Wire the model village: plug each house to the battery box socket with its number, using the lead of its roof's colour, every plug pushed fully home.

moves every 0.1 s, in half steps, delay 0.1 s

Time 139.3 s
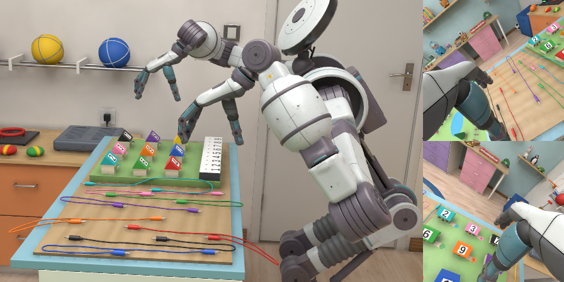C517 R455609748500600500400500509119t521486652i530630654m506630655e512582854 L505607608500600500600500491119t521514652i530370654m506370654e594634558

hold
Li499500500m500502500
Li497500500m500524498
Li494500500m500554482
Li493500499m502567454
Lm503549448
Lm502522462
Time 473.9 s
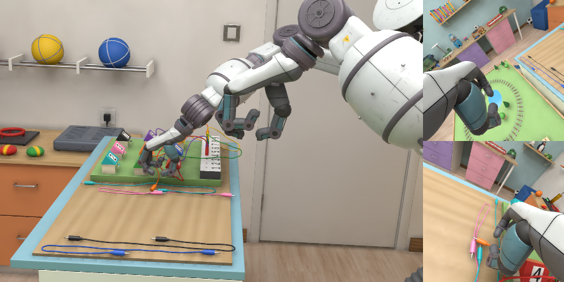C517 R463662680499600494401500515008t524538634i526578635m509555593e572560746 L522576497500600500600500491007t524461633i526421635m509446593e620582429

R509518505500482500500e515526514
R508516503500490500500
hold
R498498500500500500500
hold
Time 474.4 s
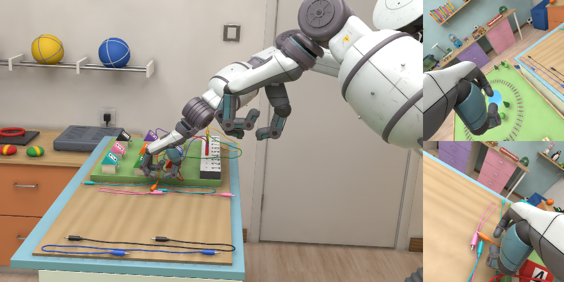C517 R464664681499600494400500506008t524538634i526578635m509555593e574563748 L522576497500600500600500491007t524461633i526421635m509446593e620582429

hold
R493510493498502500500
R486518484494506499500
R486520482486514500500
R491514487479522504500
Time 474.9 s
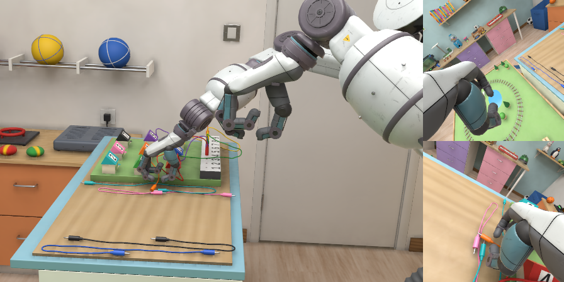C517 R462667678499599490401501511008t524538634i526578635m509555593e571565747 L522576497500600500600500491007t524461633i526421635m509446593e620582429

R495510493475526505500
R496508496475528507500
R495512495475526507500
R495520491479522506500e507530505
R495524491
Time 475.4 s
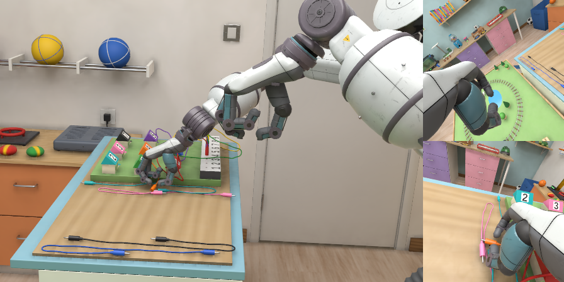C517 R460670676490595470405501533008t524538634i526578635m509555593e575574749 L522576497500600500600500491007t524461633i526421635m509446593e620582429

R497520494496504502500
R500516498
hold
R500512502t499501502i500497501
Rt499502502i500496501
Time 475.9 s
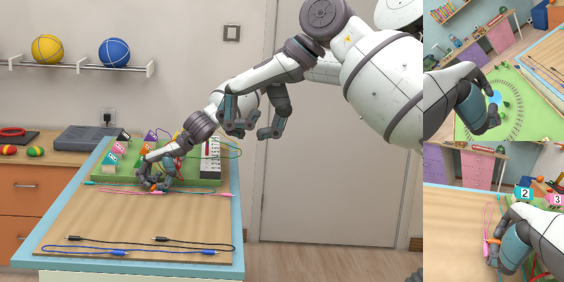C517 R460671675489594468406501534005t525540632i526578635m509555593e574575749 L522576497500600500600500491007t524461633i526421635m509446593e620582429

Ri501495500
Rt499502502i501494500
Ri501495499
Rt498502501i500495500
Rt498498501i500499500
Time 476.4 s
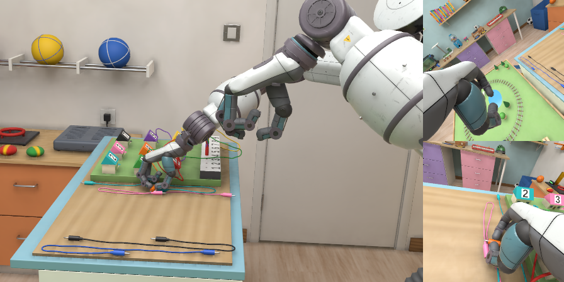C517 R459671674489594468406501534000t526543633i527571636m509555593e574575749 L522576497500600500600500491007t524461633i526421635m509446593e620582429

Rt498500500i500497499m500500498
Rt499501499i501497497m500499496
Ri501497498
Rt499503500i501496498m500500496
Rt498503500m500500496
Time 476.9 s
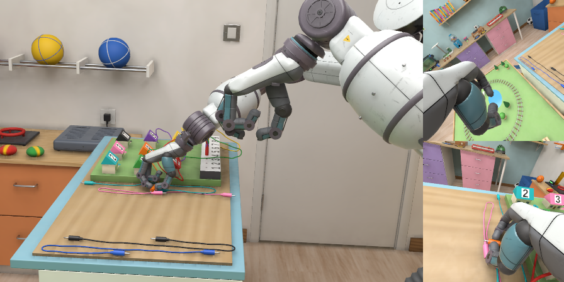C517 R459672674489594468406501535000t526543632i528570635m509554589e574575749 L522576497500600500600500491007t524461633i526421635m509446593e620582429

Rm500500496
Rm500500496
hold
Rm500500497
R502504504t499506499i501493497m500501497
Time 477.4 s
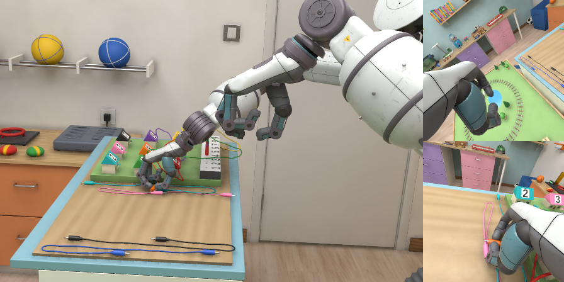C517 R459671674489594468406501535000t526543632i527570635m509554583e574575749 L522576497500600500600500491007t524461633i526421635m509446593e620582429

R502496504t499507498i501492496m500501497
R500486502m500501497
R500474500i501493497
R500456500t500504498i501496498m500501498e505474505
R500440500502500500500t500503499e505464505
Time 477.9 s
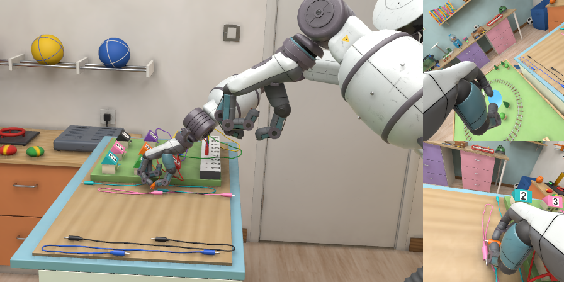C517 R459667675489594469406501534000t525543633i527570636m509556579e575573750 L522576497500600500600500491007t524461633i526421635m509446593e620582429

R498422500506498499500m500500501e504454502
R500412504513496495500e506448503
R499408522515494494500t500504498e511444505
R500418548517494494500t500505498e517446508
R501444577519494492500i501495497m500500499
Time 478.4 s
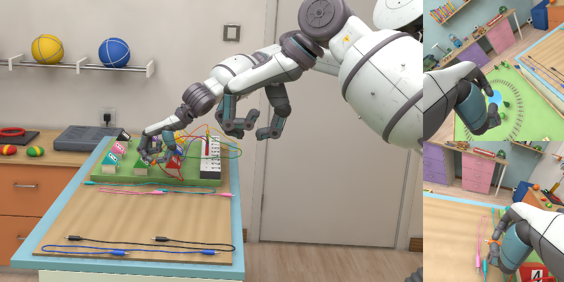C517 R460646680493597478405500531000t525543633i527570636m509556580e578560751 L522576497500600500600500491007t524461633i526421635m509446593e620582429

R499466595523494493500
R496486606523494493500t500504498i500496498e521482512 Le500498500
R486484605525492493500e513480506
R473474597527492493500t501505498e498478496
R460466588527492493500i501495497e484478486
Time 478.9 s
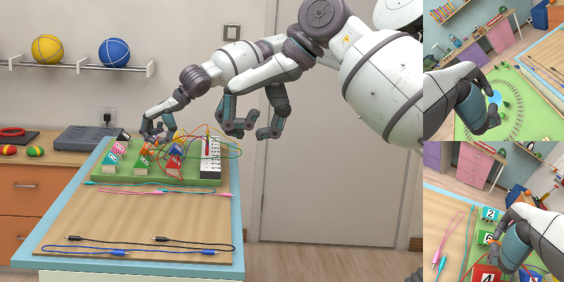C517 R458640706500600498403500526000t525543633i527570636m509556579e582555753 L522576497500600500600500491007t524461633i526421635m509446593e620582429

R451456579527492493500t501506497i501494497e476472479
R455448575529492493500t500507497i501493497e473472477
R478434570531492494500t501508496e495468489
R506424567531492496500m500500499e514464502
R531420564529492495500i501493496e533466514
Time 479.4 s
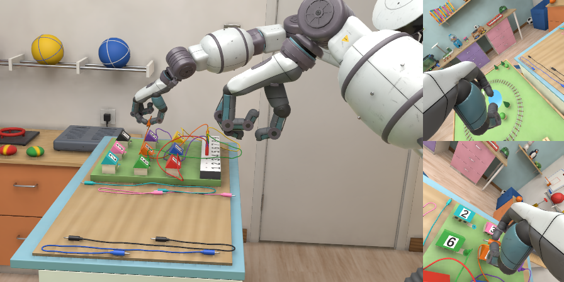C517 R450625725505597522402500518000t525543633i527570636m509556579e580547750 L522576497500600500600500491007t524461633i526421635m509446593e620581429

R543428563527492495500t501505498i501495497e540470519
R536450571527492497500t501506497i501494496e541496525
R521480583527492497500t501507497e531520524
R496524584527494495500t501508496i502493496e507530511
R477558576525494495500e481522494
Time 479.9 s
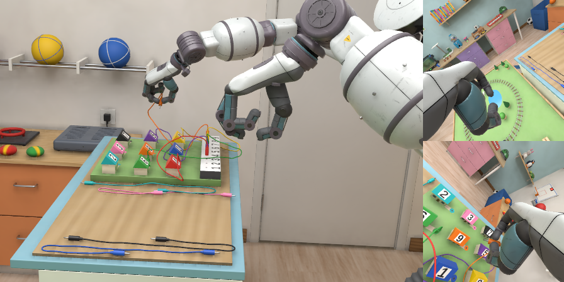C517 R457615745505590544401500512000t525543633i527570636m509556578e588547755 L522576497500600500600500491007t524461633i526421635m509446593e620582429

R464578564523494497500e469524486
R463584554522494499500e466530484
R471590543520494500500e464534484
R478596532516494500500e467548488
R486596520510496501500e479560493 Le500500500
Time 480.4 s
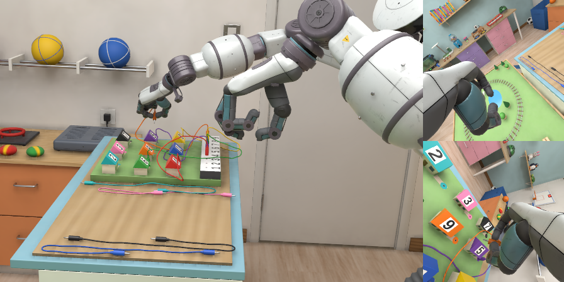C517 R450636759505581559400501507000t526543633i528570636m509556578e580555751 L522576497500600500600500491007t524461633i526421635m509446593e620581429

R495594509506498501500
R498578502
R500564498t501505498i500495497
R500548498t500503498i499497498
R500536498m500500501
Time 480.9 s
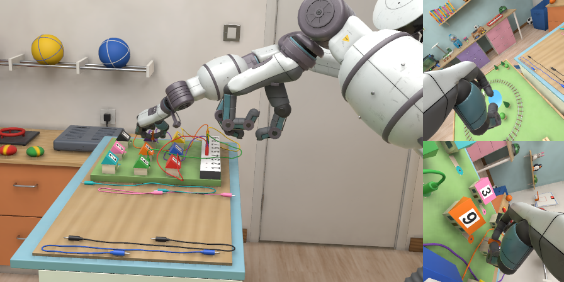C517 R449654761504579561400501507000t526543633i527570636m509556578e576566750 L522576497500600500600500491007t524461633i526421635m509446593e620581429

R500522498m500500502
R500508500t501504499
hold
hold
hold
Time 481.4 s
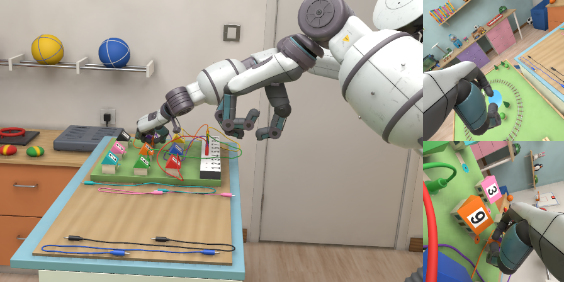C517 R449657760504579561400500506000t526543633i527570636m509556580e576567750 L522576497500600500600500491007t524461633i526421635m509446593e620581429

R503510494e498496498
R505520493
R505522495
R500518502
R495512507
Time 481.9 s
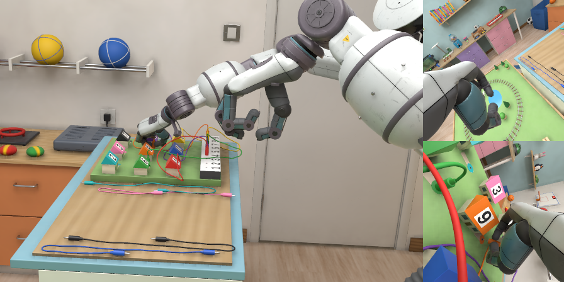C517 R449660760504579561400500506000t526543633i527570636m509556580e575568749 L522576497500600500600500491007t524461633i526421635m509446593e620581429

R495510507
R497508506
R498506500
R500502496
R501500492
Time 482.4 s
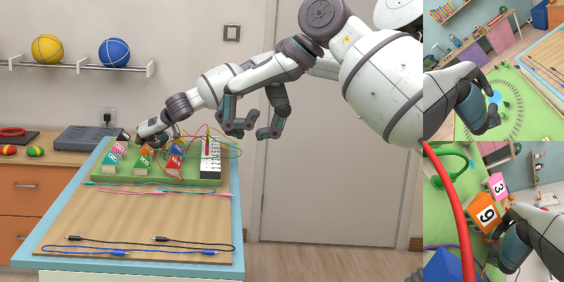C517 R449662761504579561400500506000t526543633i527570636m509556580e574569749 L522576497500600500600500491007t524461633i526421635m509446593e620581429

R501500490
R499500490
R497500490
R497500488t500504498
R500500486
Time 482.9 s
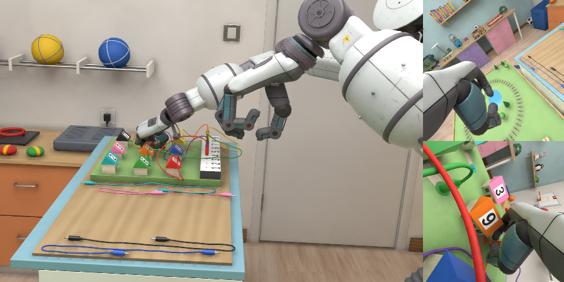C517 R449662758504579561400500506000t526543633i527570636m509556580e574569749 L522576497500600500600500491007t524461633i526421635m509446593e620581429

R499500488
R499500492
hold
Rt499503499i501495498
hold
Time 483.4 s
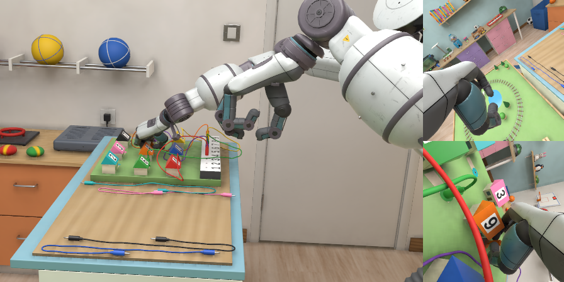C517 R448662756504579561400500506000t525543633i527570636m509556580e574569748 L522576497500600500600500491007t524461633i526421635m509446593e620581429

hold
hold
Rt500505498i501494497m500500501
R500502500t500507497i501492496
R502504500m500500499
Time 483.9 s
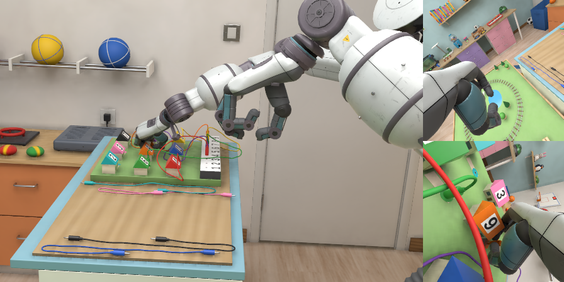C517 R448662756504579561400500506000t524543633i527570636m509556581e574569748 L522576497500600500600500491007t524461633i526421635m509446593e620581429

R502508500
R502512500t501509496i502490495
R502514500t501511495i502489494m500500499e496500498
Rt502512494i503487493
Rt502514494i503486492
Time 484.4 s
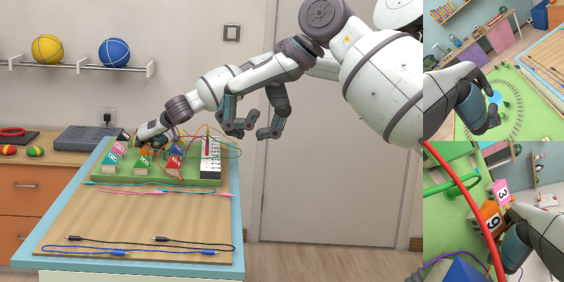C517 R449664756504579561400500506000t523543633i527570637m509556579e573569748 L522576497500600500600500491007t524461633i526421635m509446593e620581429

Rt503515493i503484491
R502500500t503516492i502483490
hold
hold
hold
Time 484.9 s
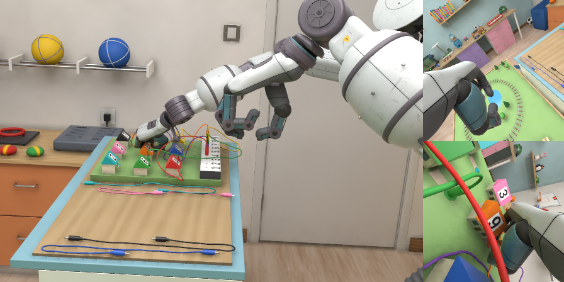C517 R449664756504579561400500506000t523544633i527570637m509556579e573569748 L522576497500600500600500491007t524461633i526421635m509446593e620581429

Rt502512494i502488492m500499503
Rt501503498i500498496m500500507
Rt501497500i499505498m500499513
R500498500t501496500i499506498m499500512
Ri500506499m499500509
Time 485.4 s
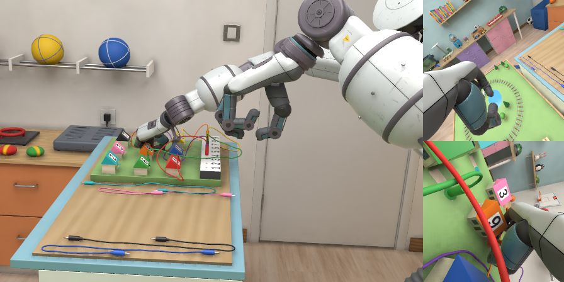C517 R449664756504579561400500506002t524542633i527574635m509554591e573569748 L522576497500600500600500491007t524461633i526421635m509446593e620581429

Ri500503500m500500503
hold
Ri500499501m500500499
hold
R500498500
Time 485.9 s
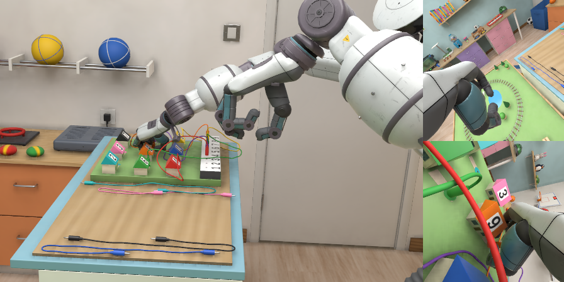C517 R449663756504579561400500506005t524540633i527576636m508555593e573569748 L522576497500600500600500491007t524461633i526421635m509446593e620581429

R500486502
R500474502
R500466504
R502468502
R500478502
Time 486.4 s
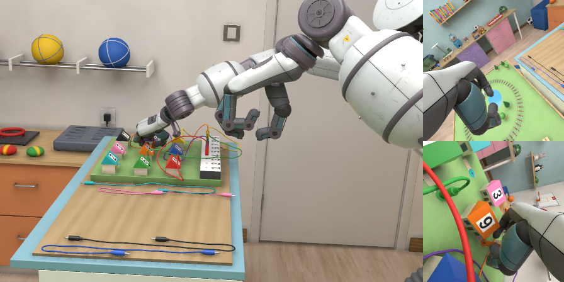C517 R449658757504579561400500506005t524540633i527576636m508555593e575567749 L522576497500600500600500491007t524461633i526421635m509446593e620581429

hold
hold
hold
R509494509t500504500i500496500
R516488516t500505500i500495500
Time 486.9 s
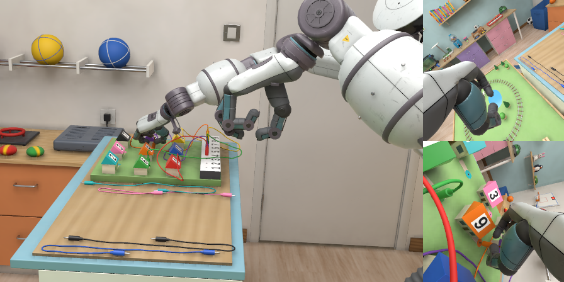C517 R449656757504579561400500506004t524540633i527576636m508555593e576566750 L522576497500600500600500491007t524461633i526421635m509446593e620581429

R514488516i500495500
R505496505t500504500i501494500e504494502
R498502500t500503500i501495500e498494498
R498504498t500503500i501494500
Rt500504500i501495499
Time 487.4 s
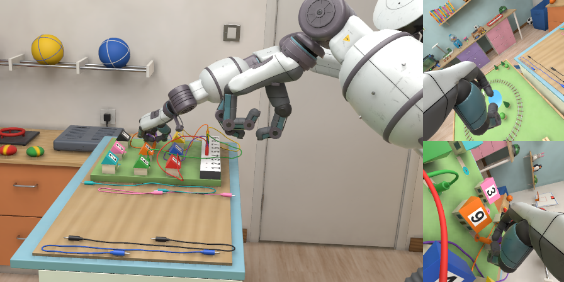C517 R451655759504579561400500506000t524546633i528567636m508554593e578565751 L522576497500600500600500491007t524461633i526421635m509446593e620581429

R500502500t500504500i501495499
R498502500t500500499i500499499
R494502497t500503498i500496498m500500498
R493502495t501504497i501495497m500500497
R492502497t501504498i501496498m500500497
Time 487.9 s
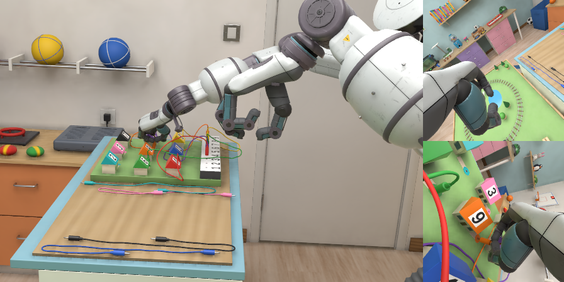C517 R450655759504579561400500506000t524547633i528564635m508555591e577566750 L522576497500600500600500491007t524461633i526421635m509446593e620581429

R496508498t501504498m500500497
R498512500t501504498i500496498
R500514500t501505498m500500498
R502514500i501495497m500500498
R502514500t501506498i501495497m500500498
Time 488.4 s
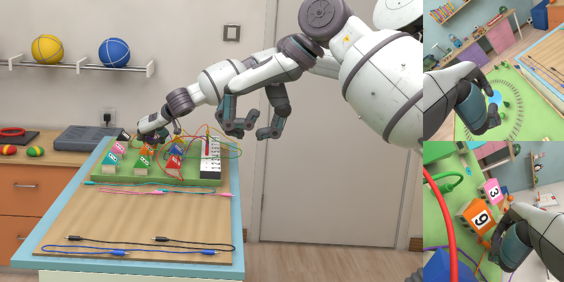C517 R450658758504579561400500506000t524548633i528563635m508555588e576567750 L522576497500600500600500491007t524461633i526421635m509446593e620581429

R502514500i501494497m500500498
R500514500500500502500t501507497i501495497m500500498
R502514500t500502499i500499499m500500496
R502514500t500501499i500501500
R502514500t500500499m500500498
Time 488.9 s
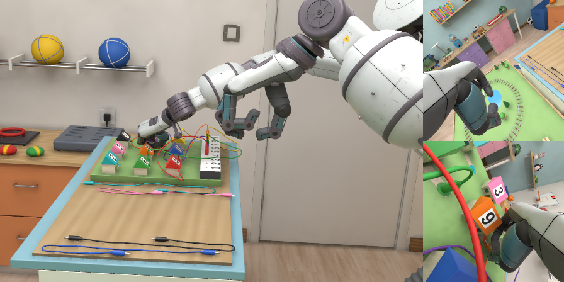C517 R450662758504579561400500506000t524548633i528564635m508555583e576569750 L522576497500600500600500491007t524461633i526421635m509446593e620581429

Rm500500501
hold
Rm500500502
hold
Rt501502500
Rt501501500i500501500m500500501
Rt500496500i499506500m500500503
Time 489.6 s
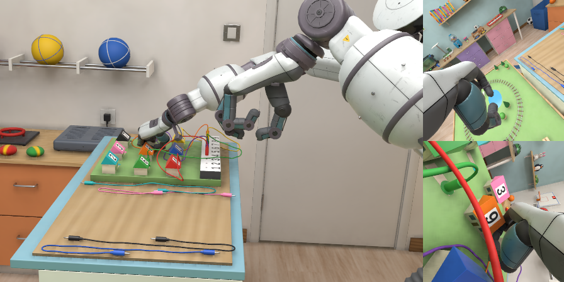C517 R450663758504579561400500506000t524548633i528565635m508555585e575569750 L522576497500600500600500491007t524461633i526421635m509446593e620581429

Rt500491501i498512500m500498505
Rt500490500i498513500m500499505
Rm500499504
Rt500497500m500501503
Ri500501500
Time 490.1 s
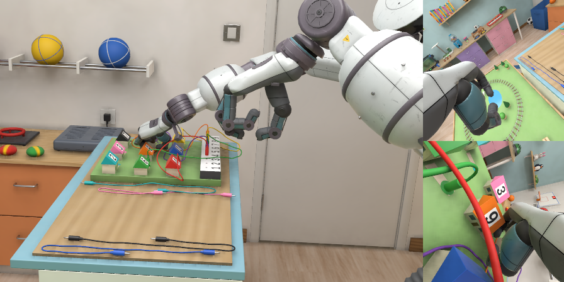C517 R450663758504579561400500506008t524538633i526579635m508554592e575569750 L522576497500600500600500491007t524461633i526421635m509446593e620581429

Ri500499500
Ri500499500
hold
R500492500e496488498
R498478500e500484500
R498464500e504480502
R500462500
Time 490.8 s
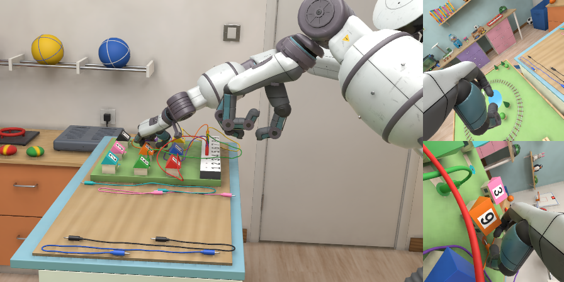C517 R450659758504579561400500506008t524538633i526579635m508554592e576567750 L522576497500600500600500491007t524461633i526421635m509446593e620581429

R498466502
R500486500
hold
hold
hold
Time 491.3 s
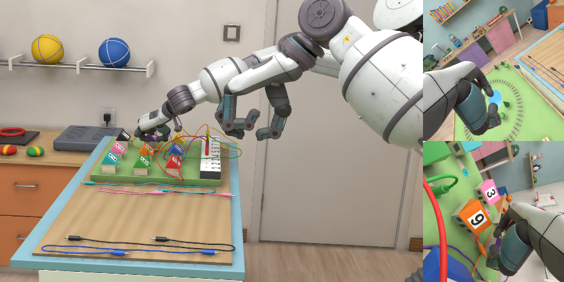C517 R450655758504579561400500506008t524538633i526579635m508554592e577565750 L522576497500600500600500491007t524461633i526421635m509446593e620581429

R507504507492498499500t501498500i500502500
R515510514484496500500
R518518518476494501500t500498500
R514526516470492500500
R509530511474494501500
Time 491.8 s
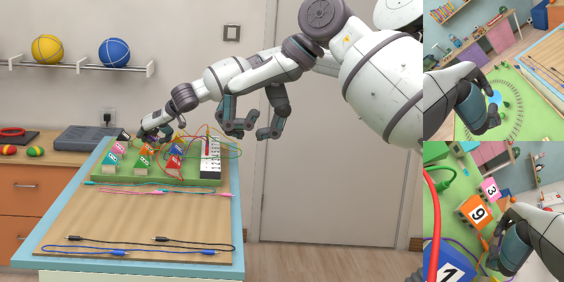C517 R453659760502587549400500502011t524536633i526581635m508554592e582567754 L522576497500600500600500491007t524461633i526421635m509446593e620581429

R505534507482496502500
R500530500490496501500
R500522500
R500510500
hold
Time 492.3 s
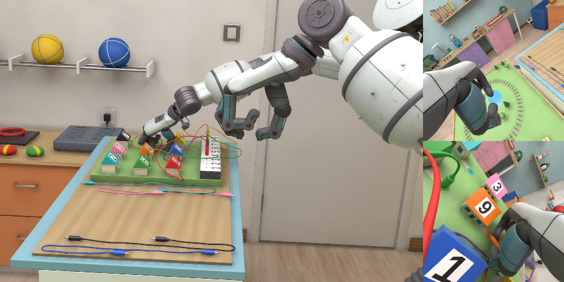C517 R453665761500591541400500500011t524536633i526581635m508554592e584570755 L522576497500600500600500491007t524461633i526421635m509446593e620581429

hold
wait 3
R498500498
hold
hold
hold
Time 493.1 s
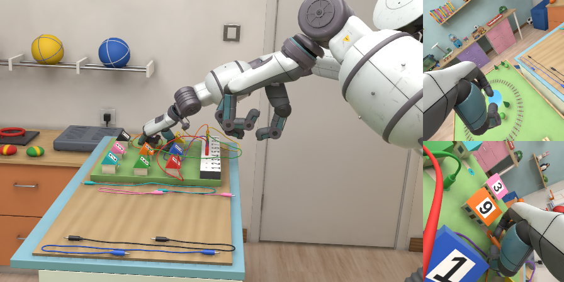C517 R453665761500591541400500500011t524536633i526581635m508554592e584570755 L522576497500600500600500491007t524461633i526421635m509446593e620581429

Rt500502500i500498500
Rt500505500i500495500
hold
Ri501495500
Rt500502500i500501500
Rt500498499i500499499
Rt500501499i500496498m500500498
